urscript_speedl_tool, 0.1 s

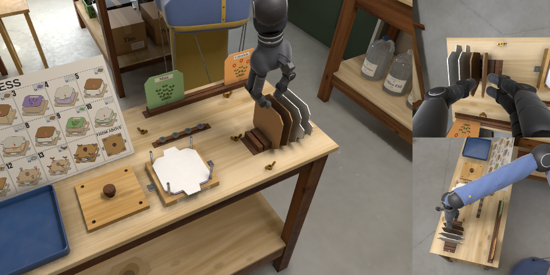R 180 587 763, 15 99 7, -89 17 -43, 21, tips 0 -22 177, 15 22 178, -15 22 178. Base. Camera 1626, 0 70 71, 100 0 0

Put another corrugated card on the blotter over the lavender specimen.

speedl(in_tool([0.003, 0.017, 0.080, 0.00, 0.00, 0.00]), a=5)
rq_move(232)
set_thumb([0.000, 0.000, 0.000])
set_index([0.000, -0.015, -0.009])
set_middle([0.000, -0.010, -0.009])
set_base([0.000, 0.000, 0.00])
